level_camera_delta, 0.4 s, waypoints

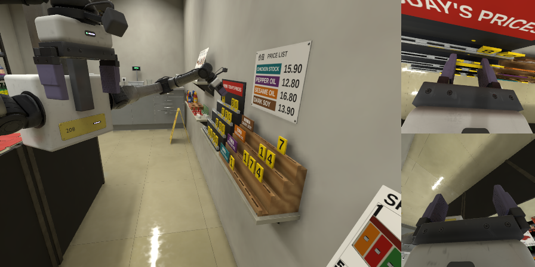R -200 34 344, 0 100 0, -38 0 -93, 94. L 142 127 1202, 66 74 12, 17 0 -98, 45. Base. Camera 454, 1 31 95, 100 -2 0

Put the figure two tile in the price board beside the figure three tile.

R500499499500500500500 L500500498500500500490 B482528500
